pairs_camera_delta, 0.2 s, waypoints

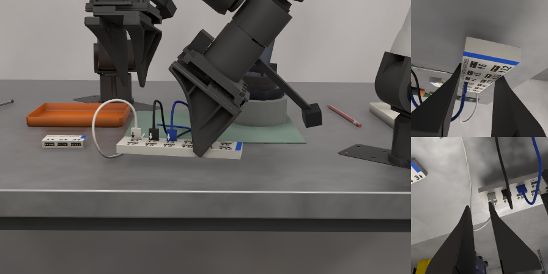R -98 -80 797, -4 100 1, 98 4 -20, 21. L -2 8 750, -62 74 27, -11 26 -96, 39. Camera 230, 1 -97 -25

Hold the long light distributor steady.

R: position x=+0 y=+0 z=+0 | L: position x=-1 y=+6 z=+3 rotation rx=+0.0 ry=+3.3 rz=+0.1 grip=-10
